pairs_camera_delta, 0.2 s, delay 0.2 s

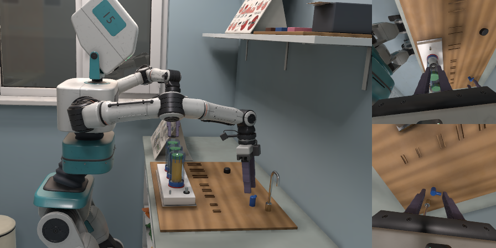R 236 233 1498, 9 98 15, 39 -18 90, 55. L -54 44 1751, 2 98 -20, 99 1 14, 23. Base. Camera 619, 5 -98 -22

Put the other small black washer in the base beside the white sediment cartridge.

R: position x=+17 y=+11 z=+2 rotation rx=-0.9 ry=+6.6 rz=+0.1 | L: position x=-10 y=+80 z=+20 rotation rx=-0.9 ry=+0.0 rz=+0.3 grip=-4 | base forward=+0 left=+0 turn_left=+0.0
